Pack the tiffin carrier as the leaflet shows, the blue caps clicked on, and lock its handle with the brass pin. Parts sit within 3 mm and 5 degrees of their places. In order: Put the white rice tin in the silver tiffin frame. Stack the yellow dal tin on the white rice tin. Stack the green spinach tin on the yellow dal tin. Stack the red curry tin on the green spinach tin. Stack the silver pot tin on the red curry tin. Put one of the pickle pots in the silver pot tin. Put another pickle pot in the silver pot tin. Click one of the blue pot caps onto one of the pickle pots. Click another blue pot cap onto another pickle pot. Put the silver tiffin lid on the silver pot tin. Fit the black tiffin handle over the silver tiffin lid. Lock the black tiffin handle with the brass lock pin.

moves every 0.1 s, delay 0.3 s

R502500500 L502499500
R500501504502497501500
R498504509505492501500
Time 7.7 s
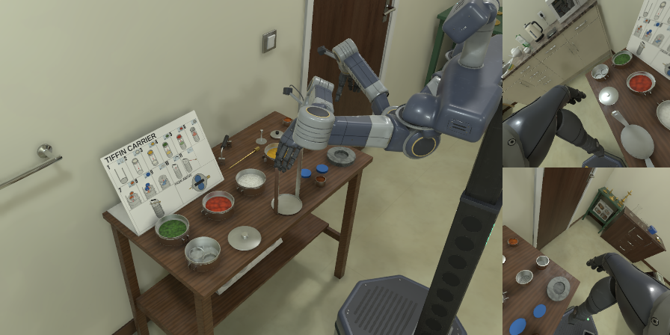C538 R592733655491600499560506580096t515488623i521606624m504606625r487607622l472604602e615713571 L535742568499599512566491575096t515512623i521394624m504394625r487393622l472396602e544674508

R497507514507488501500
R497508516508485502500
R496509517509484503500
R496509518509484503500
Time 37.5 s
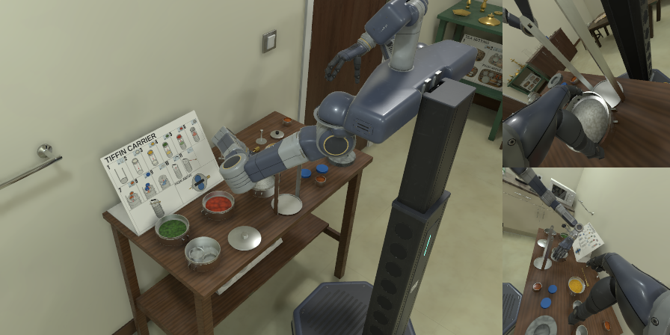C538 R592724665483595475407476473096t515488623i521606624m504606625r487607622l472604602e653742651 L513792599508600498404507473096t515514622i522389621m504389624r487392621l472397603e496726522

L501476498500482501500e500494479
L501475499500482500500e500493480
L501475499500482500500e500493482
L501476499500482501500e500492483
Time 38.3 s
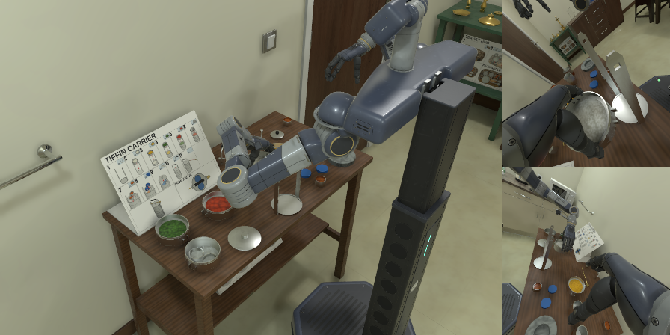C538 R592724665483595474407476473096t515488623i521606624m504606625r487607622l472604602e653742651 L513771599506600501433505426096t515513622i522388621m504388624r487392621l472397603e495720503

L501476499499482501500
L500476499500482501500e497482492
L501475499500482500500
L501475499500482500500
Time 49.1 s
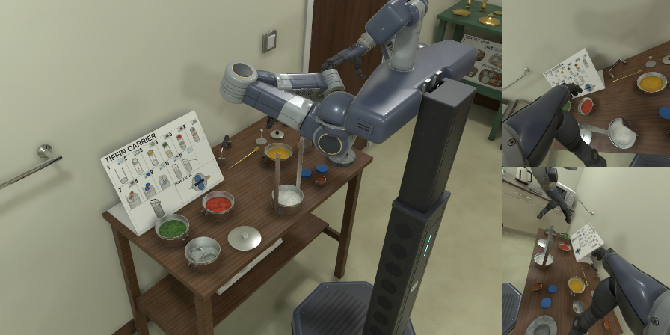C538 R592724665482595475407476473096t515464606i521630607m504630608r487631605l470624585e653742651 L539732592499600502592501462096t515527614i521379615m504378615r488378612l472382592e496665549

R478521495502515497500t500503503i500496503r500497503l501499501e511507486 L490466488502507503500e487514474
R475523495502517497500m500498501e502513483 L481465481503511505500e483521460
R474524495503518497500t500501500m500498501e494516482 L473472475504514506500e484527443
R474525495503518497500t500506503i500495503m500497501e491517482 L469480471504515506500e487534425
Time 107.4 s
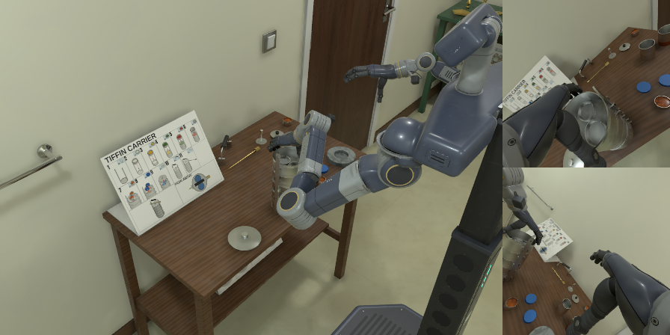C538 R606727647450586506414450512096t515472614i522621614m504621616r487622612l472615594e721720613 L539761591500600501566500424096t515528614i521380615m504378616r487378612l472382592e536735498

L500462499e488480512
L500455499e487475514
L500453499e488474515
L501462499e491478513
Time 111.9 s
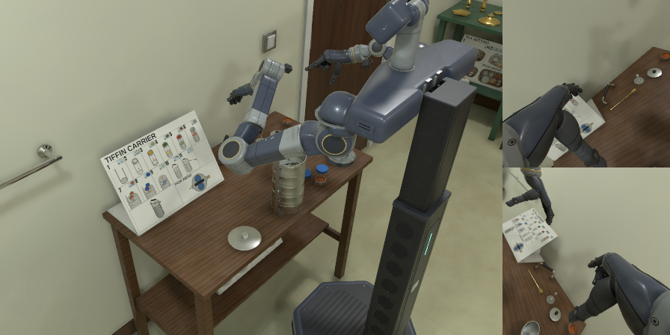C538 R570729680451587508414450512057t515499625i515598626m506543575r490540567l478539560e686721645 L503732620499600502565502424096t515528614i521379615m504378616r487378612l472382591e495721536

R483538523509508495500t500503500i500496500 L486497446509510504500e523526433
R483538524509508495500t500499500i500501500 L486497446508509504500e534528437
R483539525509508493500t500504500i500498500m500500499r500501499 L487497447508509504500e544528445
R483540525509507491500t500500499i500498500m500500499r500501500 L487497447508509505500e550527453
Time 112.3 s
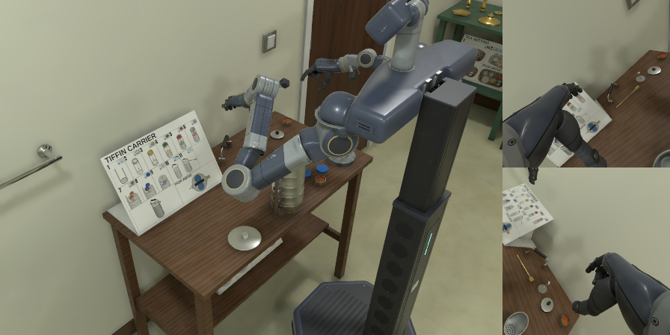C538 R563745691458588523413454516042t515507625i515586626m506543575r490540566l478539559e680723650 L498731600495599515554515417096t515528614i521379615m504378616r487378612l472382591e501731510

R482540526508507489500t500501500 L486497447509509505500
R482539526507507487500t500506500i500493500m500500498r500500499l501501499 L486497447509509504500
R483537525507506485500t500502500i500499500m500500501r500499500l501500500 L485496447508509504500
R483536524507506485500t500499500m500500501 L485497447507509504500e531516501
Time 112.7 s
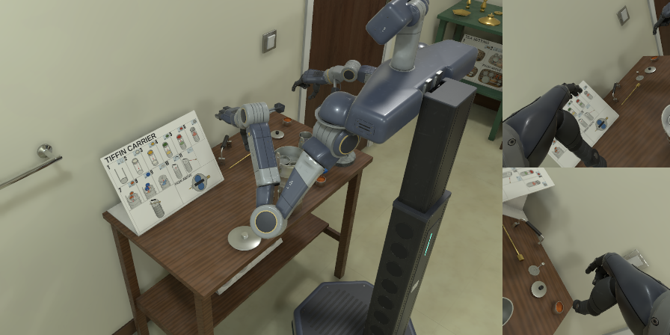C538 R556763703473589537409463520041t515509624i515585626m506543574r490541566l478539559e667731654 L491729578491595529540530414096t515528614i521379615m504378616r487378612l472382591e523744489

R483536524506506484500r500500501l500500501 L486498447508509504500e520516513
R484538523506506484500 L488499453507509504500e510509509
R486539521506505485500 L491499465505507503500
R489536514504504488500 L495500478502504501500
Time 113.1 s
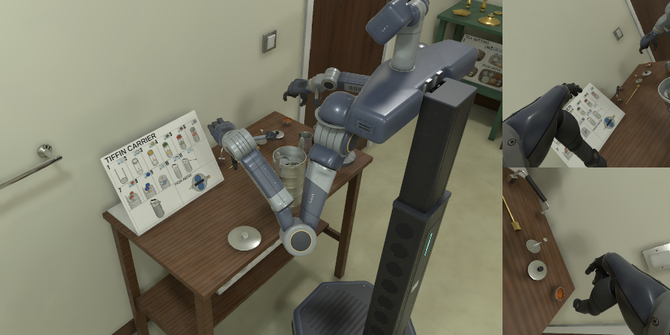C538 R549779714497589546405484526038t515510625i515584626m506543574r490540566l479539559e649735659 L485727555489589544526545415096t515528614i521379615m504378616r487378612l472382591e539752488

R495528507503503493500 L498500490
R500518503502501497500
R501508501501500499500
L502499500500500500500
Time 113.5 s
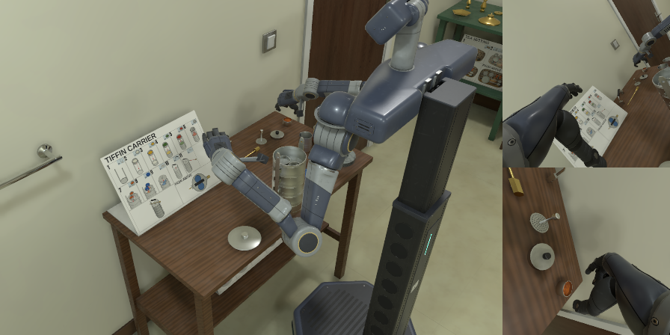C538 R544795721516584551405499531039t515509625i515584626m506543574r490540566l479539560e633736661 L482727545489587549519550416096t515528614i521379615m504378616r487378612l472382591e540752488

hold
hold
hold
hold
L501500500
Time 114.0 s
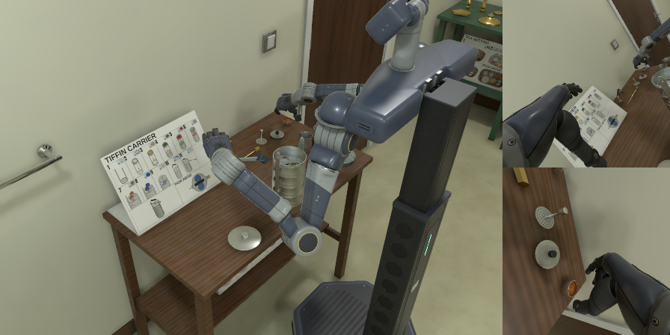C538 R544797721517584552405500531039t515509625i515584626m506543574r490540566l479539560e632736660 L482727545489587549519550415096t515528614i521379615m504378616r487378612l472382591e539752488

hold
L502500500
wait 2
R502507505
R504516511
R504521512
R504521512
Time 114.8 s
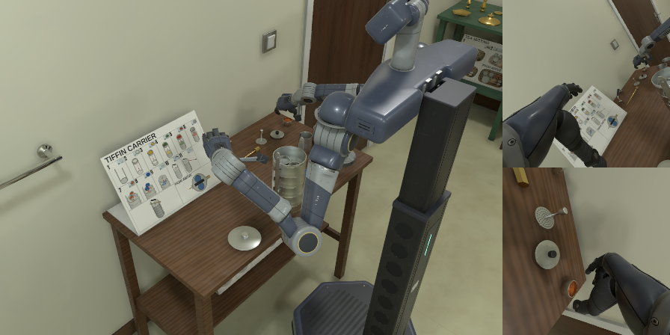C538 R544798721517584552405500531039t515509625i515584626m506543574r490540566l479539560e632736660 L482727545489587549519550415096t515528614i521379615m504378616r487378612l472382591e540752488

R504517509
R503511505500500500500
R502504502 L501500499
hold
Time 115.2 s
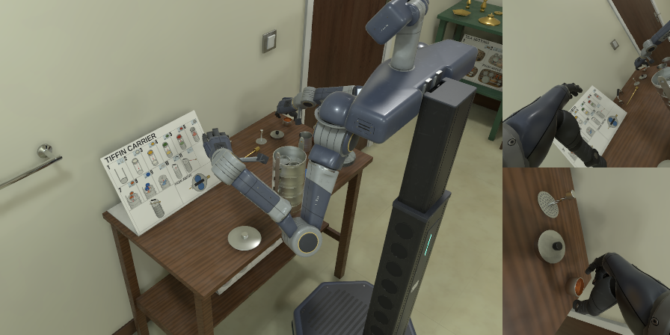C538 R546807727517584552405500531039t515509625i515584626m506543574r490540566l479539560e627737660 L482727545489587549519550415096t515528614i521379615m504378616r487378612l472382591e540752488

R501499500
Rt500504500i500497500
Ri500496500
Rt500505500i500496500
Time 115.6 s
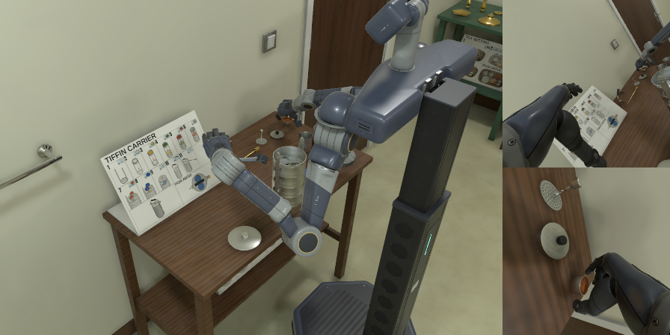C538 R546809728517584552405500531039t515509625i515584626m506543574r490540566l479539560e626737660 L482727545489587549519550415096t515528614i521379615m504378616r487378612l472382591e540752488

Ri500495500
Rt500503500i500495500
Rt500503500i500495500
Rt500504500i500494500
Rt500504500i500494500
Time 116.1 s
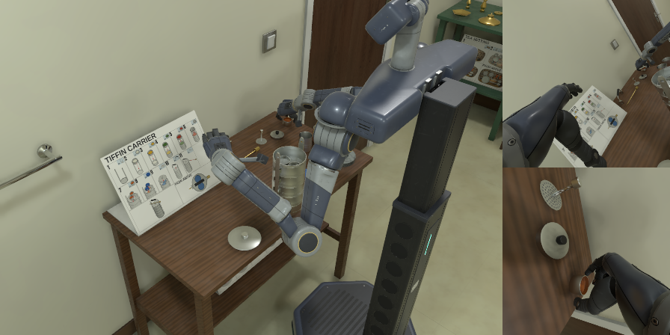C538 R546809728517584552405500531031t515515625i515578626m506543574r490540566l479539560e626737660 L482727545489587549519550415096t515528614i521379615m504378616r487378612l472382591e540752488

Rt500505500i500494500
Rt500502499i500497499
Rt500506499i500493498m500500499r500500498l500500499
Rt501510498i501489497m500500497r500500497l501500497
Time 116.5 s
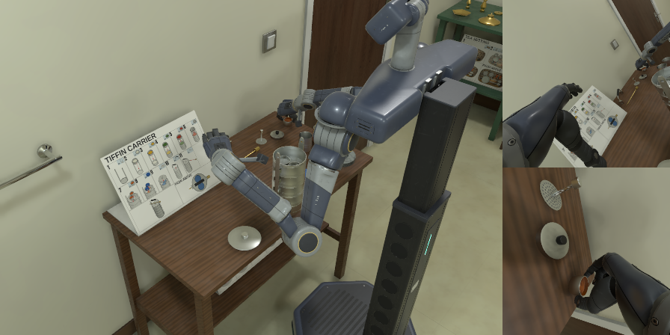C538 R546809728517584552405500531025t515518625i515572626m506543574r490540566l479539560e626737660 L482727545489587549519550415096t515528614i521379615m504378616r487378612l472382591e540752488

Rt500513498i501488498r500500497
Rm500500497r500500497l501501497
R501499499m500500497r500500497
Rt501512498m500500497r500500497l500500498
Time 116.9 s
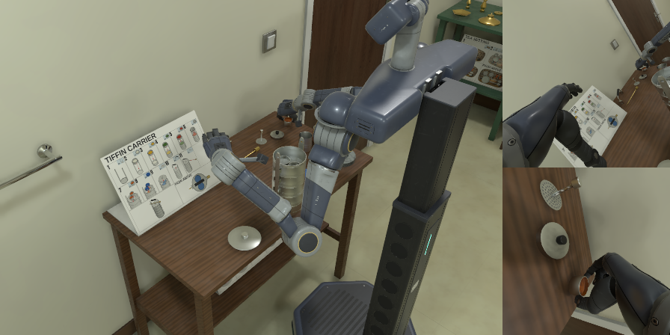C538 R546809728517584552405500531023t515519624i515570625m506544572r490540564l479539557e626737660 L482727545489587549519550415096t515528614i521379615m504378616r487378612l472382591e540752488

Rm500500497r500500497l500500498
R501498499
R501489498m500500497r500501497l500501498
R500478495500499500500e510494506
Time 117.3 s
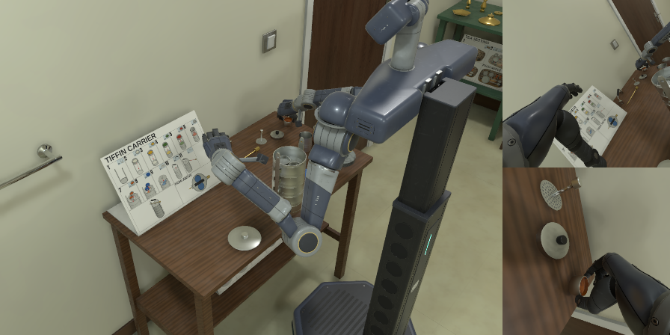C538 R546809728517584552405500531023t515519624i515571626m506544567r490540560l479540554e627737660 L482727545489587549519550415096t515528614i521379615m504378616r487378612l472382591e540752488

R499469484500497500500t501508499i501492498m500500497r500501498l500501498e518493507
R499466471500494500500t501505500i501495499m500501499r500501499
R498470461500491500500m500501500r500501500l501500500
R497476454499489500500t500507499i500493499
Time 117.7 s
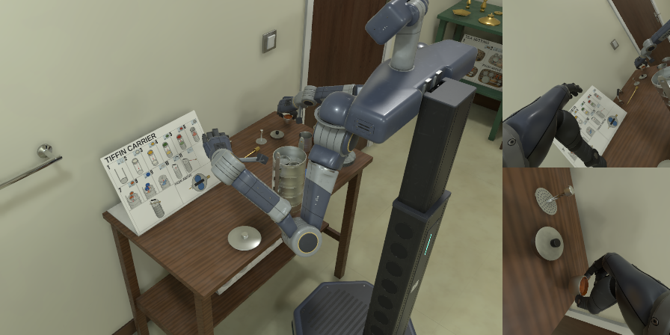C538 R546801725516584552404500529023t515519624i515571626m506544565r490541557l478541552e632735661 L482727545489587549519550415096t515528614i521379615m504378616r487378612l472382591e540753488

R497478452499489500500t500509498i500492498
R497478452500489500500t500510498i501491498m500500499r499501499l500501500
R497479452500489499500t500511498i502490498l500501499e512497500
R497479451500488499500t501512498i502489498e508495502
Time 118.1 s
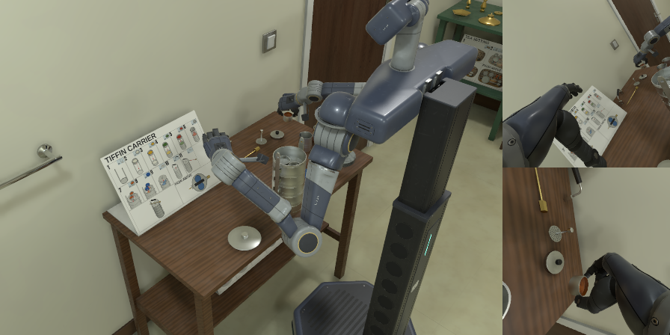C538 R544789706507584554401500514024t515519624i515571625m506545564r490542558l479541552e642736660 L482727545489587549519550415096t515528614i521379615m504378616r487378612l472382591e539753488

R496478452500488500500r500501499l500500499e506496502
R496478452499489500500m500501499e503497502
R497479452499489500500e499496503
R497479452500489500500
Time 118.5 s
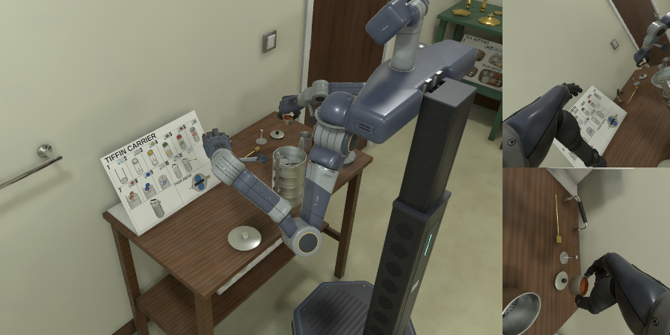C538 R542779685498583555400500496023t515519624i515571625m506544564r490543556l478542551e647735660 L482727545489587549519550415096t515528614i521379615m504378616r487378612l472382591e539753488

R497478453500489500500
R497478452499489499500
R497479453500489499500
R496479453500489500500
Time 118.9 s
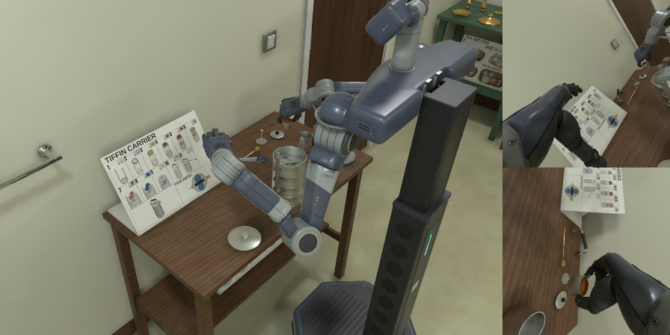C538 R540770664488584554402500479024t515519624i515571625m506545563r490543556l478542551e646734661 L482727545489587549519550415096t515528614i521379615m504378616r487378612l472382591e539753488

R497478453499489500500
R497478453500489500500e475492507
R497478453500489500500e471491507
R497478453500489500500
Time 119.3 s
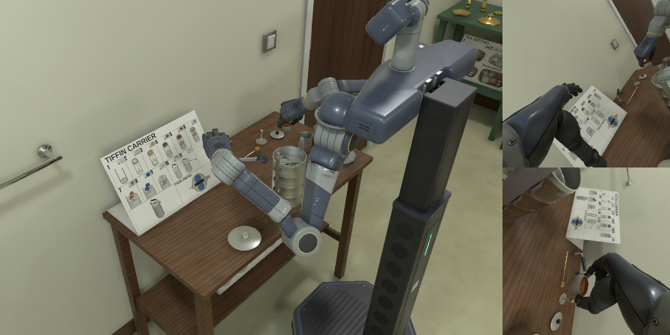C538 R538760642480584550407500463024t515519624i515571625m506545563r490543556l478542551e639733663 L482727545489587549519550415096t515528614i521379615m504378616r487378612l472382591e539753488

R497478453500488500500
R497479453499488500500
R497479453500489500500
R497480453500489500500
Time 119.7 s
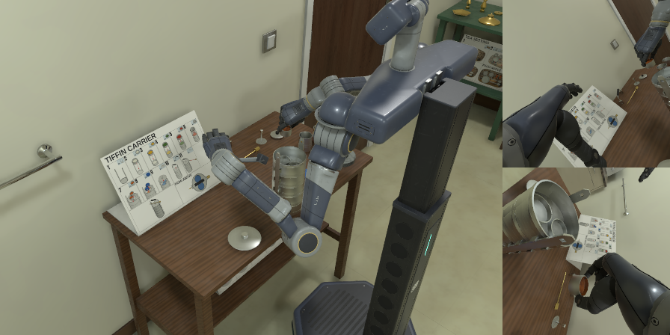C538 R535751621471584547415500447024t515519624i515571625m506545563r490543556l478542551e624729665 L482727545489587549519550415096t515528614i521379615m504378616r487378612l472382591e539753488

R497491456500489501500e465492491
R498504462500489501500
R499513476499492500500
R501518491
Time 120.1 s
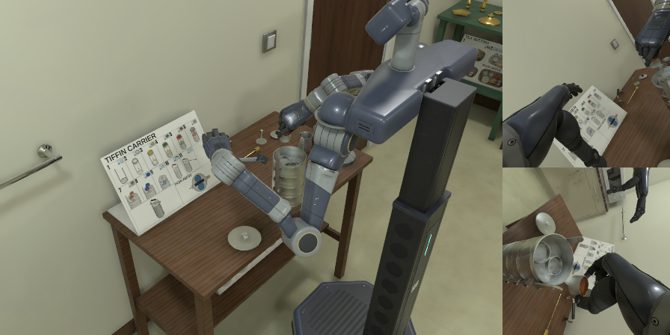C538 R533744601464584541426500433024t515519624i515571625m506545563r490543556l478542551e606725662 L482727545489587549519550415096t515528614i521379615m504378616r487378612l472382591e540752488

R502512499
R502504501500499501500
hold
R502499500500500500500
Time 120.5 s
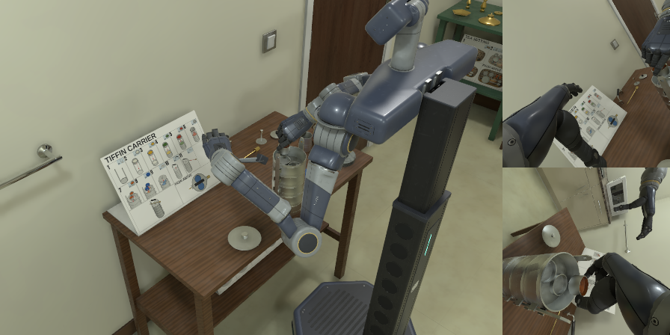C538 R533750594461584538430500428024t515519624i515571625m506545563r490543556l478542551e605728659 L482727545489587549519550415096t515528614i521379615m504378616r487378612l472382591e540752488

hold
hold
hold
hold
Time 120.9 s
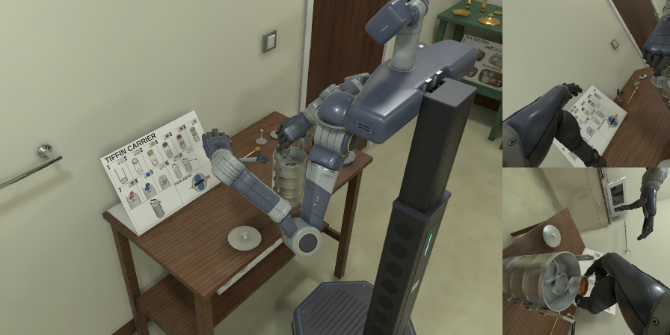C538 R533750594461584538431500428024t515519624i515571625m506545563r490543556l478542551e606728659 L482727545489587549519550415096t515528614i521379615m504378616r487378612l472382591e540752488

hold
R502500501
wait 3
R501506501499500499500
R501513502498500498500
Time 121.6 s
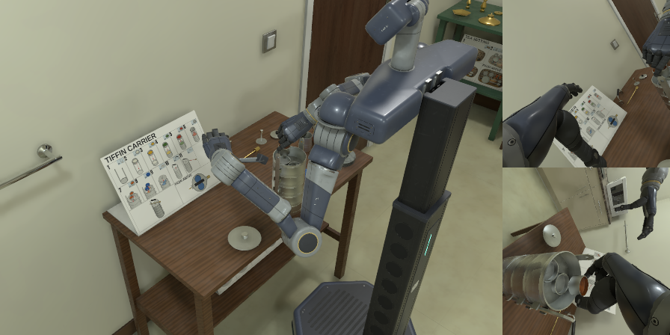C538 R533750594461584538431500428024t515519624i515571625m506545563r490543556l478542551e606728660 L482727545489587549519550415096t515528614i521379615m504378616r487378612l472382591e540752488

R501517501
R502517501
R502513500
R502509500
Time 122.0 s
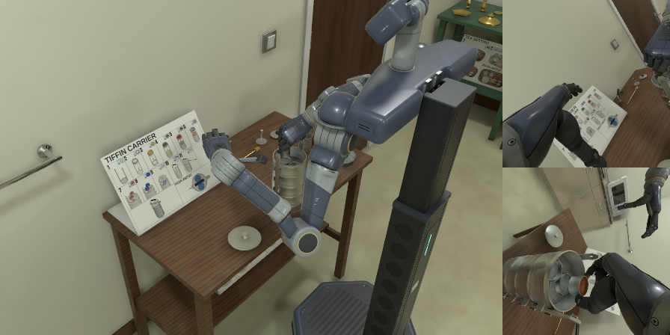C538 R533755595462585536431500428024t515519624i515571625m506545563r490543556l478542551e609731659 L482727545489587549519550415096t515528614i521379615m504378616r487378612l472382591e540752488

R501508500
R501506500
R502503500
hold
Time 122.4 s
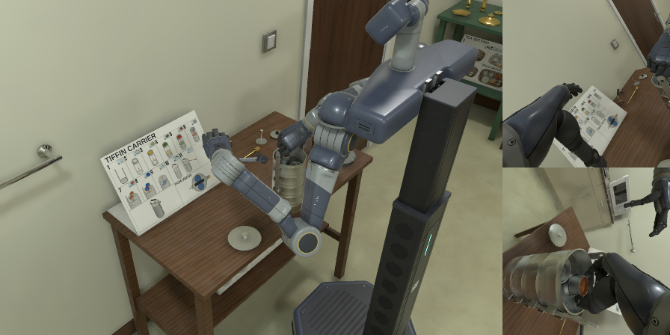C538 R533760595462585536431500428024t515519624i515571625m506545563r490543556l478542551e611733658 L482727545489587549519550415096t515528614i521379615m504378616r487378612l472382591e540752488

hold
Rt500508499i501491498
Rt500503500i500497500
Rt500499500i500501500
Rt500498500i500502500
R501500500t500497500i500503500
Rt500497500i500503500
